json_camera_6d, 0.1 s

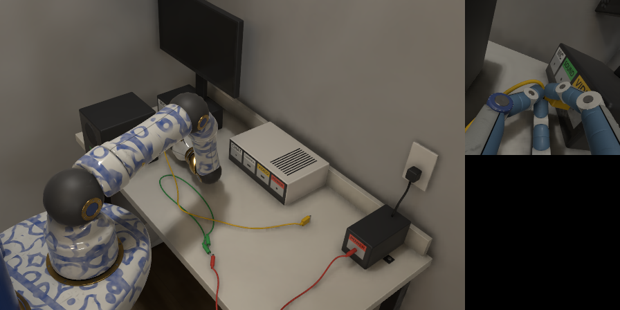R -196 -76 1647, -51 -49 71, 86 -21 47, 2, tips 0 -6 147, 9 6 147, -10 4 147. Base. Camera 1000, 4 -79 -61
{"arm": {"position": [-0.196, -0.076, 1.647], "rotation": [0.084, -0.844, -0.529, 0.857, -0.210, 0.471], "gripper": 0.002, "thumb": [0.000, -0.006, 0.147], "index": [0.009, 0.006, 0.147], "middle": [-0.010, 0.004, 0.147]}, "base": [0.000, 0.000, 0.000]}

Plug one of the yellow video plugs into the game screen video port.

{"arm": {"position": [-0.194, -0.076, 1.648], "rotation": [0.084, -0.844, -0.529, 0.857, -0.210, 0.471], "gripper": 0.000, "thumb": [0.000, 0.002, 0.143], "index": [0.000, 0.000, 0.142], "middle": [-0.001, 0.001, 0.142]}, "base": [0.000, 0.000, 0.000]}
